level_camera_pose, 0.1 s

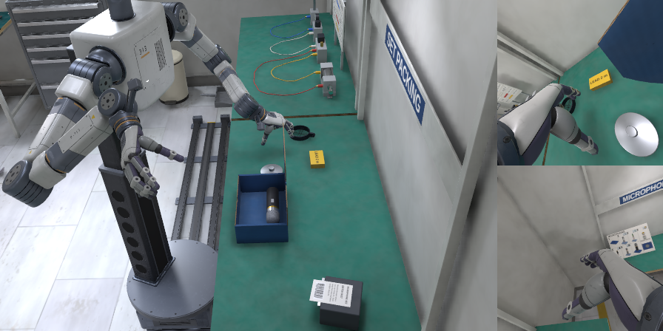R -231 682 851, 79 50 -34, -35 -8 -93, 96, tips 15 -12 123, 21 106 124, 4 106 125, -13 107 122, -28 104 102. L 30 1142 1599, 2 99 15, -95 7 -31, 96, tips 15 13 123, 24 -106 124, 6 -106 125, -10 -41 66, -21 -39 59. Base. Camera 2064, -5 62 78, 100 7 0
R442670463579550466465492407096t500500500i500500500m500500500r500500500l500500500 L507785650502599515405507469096t500500500i500500500m500500500r500500500l500500500 B500500500

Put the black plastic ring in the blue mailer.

L514787661500599516406506466096l500500501
